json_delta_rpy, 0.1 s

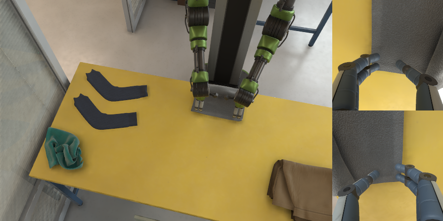R 479 -101 833, 9 0 -100, 100 0 9, 32, tips 0 -25 145, 12 24 147, -12 24 146. L 480 98 833, 9 0 -100, -100 0 -9, 32, tips 0 25 145, 12 -24 147, -12 -24 147. Base. Camera 1325 -36 2328, -45 -14 -88, -23 97 -3

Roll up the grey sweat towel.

{"right": {"position": {"x": 0.1, "y": 0.4, "z": -2.5}, "rotation": {"roll": -0.1, "pitch": 0.9, "yaw": 0.0}}, "left": {"position": {"x": 0.8, "y": 0.1, "z": -2.3}, "rotation": {"roll": 0.2, "pitch": 1.4, "yaw": -0.1}, "grip": 0.25}}
